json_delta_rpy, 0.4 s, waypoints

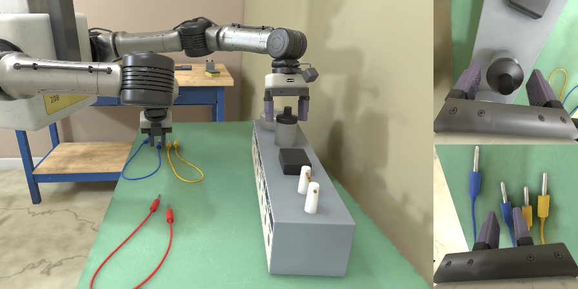R 292 132 852, -11 32 -94, 95 33 0, 25. L 691 -19 1008, 8 -25 -97, -95 -32 0, 74. Base. Camera 660 -810 1253, -16 91 -39, 98 18 1

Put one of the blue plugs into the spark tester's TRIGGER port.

{"right": {"position": {"x": 0.0, "y": 0.1, "z": -10.8}}, "left": {"position": {"x": 0.8, "y": -5.1, "z": -19.2}, "rotation": {"roll": 0.0, "pitch": -0.1, "yaw": 0.0}}, "base": {"forward": -0.2, "left": -0.1, "turn_left": 0.0}}
